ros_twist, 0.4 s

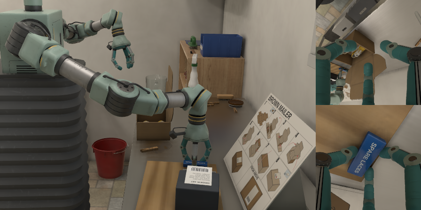R 604 -242 903, 0 0 -100, 23 97 0, 40, tips 0 -28 147, 23 15 146, -24 16 146. L 361 369 1126, 24 -25 -94, 30 94 -17, 46, tips 0 31 147, 27 -15 146, -27 -16 147. Base. Camera 370 -1429 1487, 8 95 -30, 100 -8 2

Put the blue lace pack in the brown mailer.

right_twist: {linear: {x: 0.000, y: -0.003, z: 0.077}, angular: {x: -0.01, y: -0.01, z: 0.00}}
right_gripper: {position: 0.018}
right_thumb: {thumb_x: 0.000, thumb_y: 0.010, thumb_z: -0.002}
right_index: {index_x: -0.004, index_y: -0.011, index_z: -0.003}
right_middle: {middle_x: -0.001, middle_y: -0.007, middle_z: 0.000}
left_twist: {linear: {x: 0.000, y: 0.000, z: 0.000}, angular: {x: 0.00, y: 0.00, z: 0.00}}
left_gripper: {position: 0.045}
left_thumb: {thumb_x: 0.000, thumb_y: 0.000, thumb_z: 0.000}
left_index: {index_x: 0.000, index_y: 0.000, index_z: 0.000}
left_middle: {middle_x: 0.000, middle_y: 0.000, middle_z: 0.000}
cmd_vel: {linear: {x: 0.000, y: 0.000}, angular: {z: 0.000}}
